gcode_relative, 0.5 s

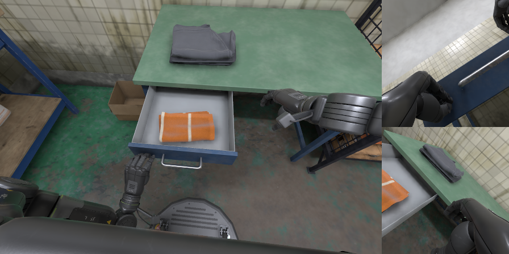R 434 -212 884, 13 4 -99, 94 30 14, 73, tips 15 2 125, 21 90 126, 4 91 125, -12 91 122, -27 92 108. L 308 183 729, 93 -15 -33, -32 5 -95, 0, tips 14 -39 124, 22 -48 125, 5 -48 124, -13 -49 120, -28 -53 110. Base. Head 6 54. Camera 98 7 1324, 52 6 -85, 10 -99 -1

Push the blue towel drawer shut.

T1 G91 G1 X0.1 Y0.0 Z-0.1
T2 G91 G1 X24.0 Y0.1 Z-0.6
M100 (base) -0.3 0.0 0.0
